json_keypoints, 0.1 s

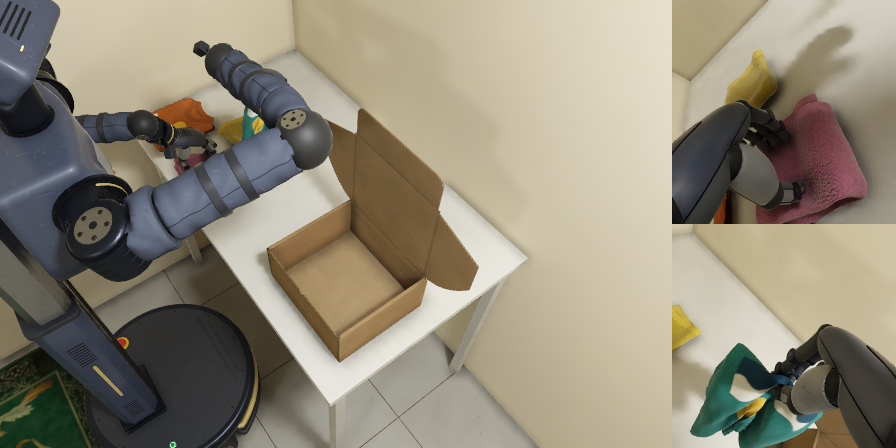R 502 59 1078, 1 0 -100, 98 21 1, 0, tips 14 39 124, 23 52 126, 4 52 126, -13 47 122, -28 49 109. L 363 254 805, 1 0 -100, -100 0 -1, 50, tips 15 -14 124, 21 -79 126, 4 -79 125, -13 -80 122, -27 -82 109. Base. Camera 79 -804 1933, 34 48 -81, 81 -58 0
{"right": {"points": [501.5, 59.3, 1198.3, 492.5, 56.8, 1078.3, 512.1, 61.1, 1078.4], "thumb": [14.1, 38.6, 124.2], "index": [22.9, 51.8, 126.0], "middle": [4.2, 52.4, 126.0], "ring": [-12.8, 47.2, 121.9], "little": [-27.6, 48.7, 109.4]}, "left": {"points": [362.1, 253.5, 925.5, 328.1, 253.8, 805.2, 398.1, 253.9, 805.8], "thumb": [14.7, -14.2, 124.2], "index": [21.4, -79.0, 125.9], "middle": [4.0, -79.4, 124.9], "ring": [-12.6, -79.6, 121.6], "little": [-27.4, -82.2, 109.1]}, "base": [0.0, 0.0, 0.000]}

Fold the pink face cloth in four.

{"right": {"points": [500.8, 60.0, 1198.2, 491.8, 57.4, 1078.2, 511.3, 61.7, 1078.3], "thumb": [16.9, 59.5, 116.2], "index": [20.0, 40.0, 121.3], "middle": [4.4, 45.9, 123.0], "ring": [-12.7, 46.8, 121.7], "little": [-27.5, 49.1, 109.4]}, "left": {"points": [362.6, 254.8, 923.4, 326.8, 255.2, 803.3, 398.9, 255.4, 803.5], "thumb": [14.4, -13.2, 124.3], "index": [20.4, -79.0, 124.8], "middle": [3.7, -80.5, 125.2], "ring": [-12.5, -78.3, 121.6]}}
